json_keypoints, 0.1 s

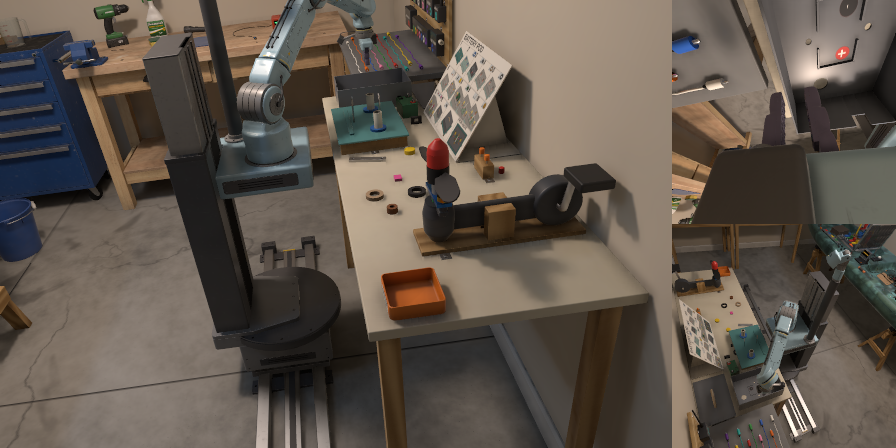R 440 503 957, 1 -1 -100, -1 -100 1, 20. Base. Camera 214 -1606 1539, 1 85 -52, 99 -8 -11
{"arm": {"points": [439.4, 503.7, 1077.0, 440.5, 522.9, 956.9, 439.9, 483.0, 957.1]}, "base": [0.0, 0.0, 0.000]}

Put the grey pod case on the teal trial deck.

{"arm": {"points": [439.6, 505.4, 1067.0, 439.7, 525.0, 946.9, 439.3, 485.0, 947.1]}, "base": [0.0, 0.2, 0.000]}
